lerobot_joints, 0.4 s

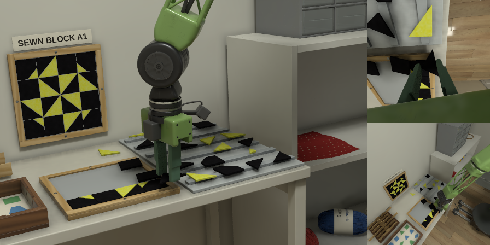R joints -14 43 110 -6 25 132, 808 177 36, 5 -3 -100, -92 39 -6, 34. Torso joints 607. Base. Camera 241 1071 442, 49 -83 -27, -87 -49 -5
{"j1.pos": -14.2, "j2.pos": 42.8, "j3.pos": 109.5, "j4.pos": -6.2, "j5.pos": 25.3, "j6.pos": 132.5, "grip.pos": 32, "t1.pos": 607.4, "forward.pos": 0.0, "left.pos": 0.0, "turn_left.pos": 0.0}

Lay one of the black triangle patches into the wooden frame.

{"j1.pos": -14.5, "j2.pos": 43.3, "j3.pos": 107.0, "j4.pos": -4.6, "j5.pos": 27.6, "j6.pos": 120.0, "grip.pos": 28, "t1.pos": 607.4, "forward.pos": 0.1, "left.pos": 0.0, "turn_left.pos": 0.0}
